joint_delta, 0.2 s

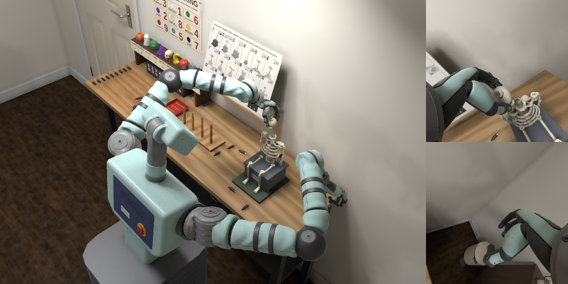R joints 85 88 -60 112 119 -135 153, 490 -401 265, 0 0 -100, 42 -91 -1, 28, tips 13 11 91, 13 66 92, 5 37 62. L joints 124 42 -99 77 111 -58 88, 632 -3 312, 1 -32 -95, -100 -1 0, 38, tips 13 -11 104, 20 -61 105, 6 -63 105. Torso joints 216. Base. Camera -435 -796 1409, 50 54 -68, 74 -68 1

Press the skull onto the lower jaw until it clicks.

R499500500500499501499501t500500500i500500500m500500500 L500500500500499501501485t504459484i497521493m498522491 B500500500
